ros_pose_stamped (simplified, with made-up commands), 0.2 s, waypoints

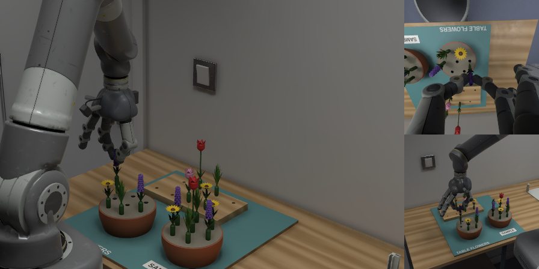R 474 307 1082, 0 5 -100, 0 100 5, 4, tips 0 -17 174, 30 99 175, 0 11 176, -30 99 175. Base. Camera -396 -878 1724, 65 66 -37, 72 -69 3
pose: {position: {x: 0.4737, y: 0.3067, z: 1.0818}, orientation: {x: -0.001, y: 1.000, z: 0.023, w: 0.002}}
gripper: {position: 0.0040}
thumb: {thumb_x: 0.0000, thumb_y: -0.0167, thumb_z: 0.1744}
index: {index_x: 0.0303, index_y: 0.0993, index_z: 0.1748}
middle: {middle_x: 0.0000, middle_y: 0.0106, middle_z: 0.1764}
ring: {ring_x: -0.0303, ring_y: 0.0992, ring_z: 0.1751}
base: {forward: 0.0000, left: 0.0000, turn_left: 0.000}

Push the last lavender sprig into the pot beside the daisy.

pose: {position: {x: 0.4668, y: 0.3064, z: 1.0742}, orientation: {x: 0.000, y: 1.000, z: 0.026, w: 0.001}}
gripper: {position: 0.0000}
thumb: {thumb_x: 0.0000, thumb_y: 0.0060, thumb_z: 0.1629}
index: {index_x: 0.0303, index_y: 0.0991, index_z: 0.1750}
middle: {middle_x: 0.0000, middle_y: -0.0245, middle_z: 0.1548}
ring: {ring_x: -0.0303, ring_y: 0.0990, ring_z: 0.1752}
base: {forward: 0.0008, left: 0.0000, turn_left: 0.000}
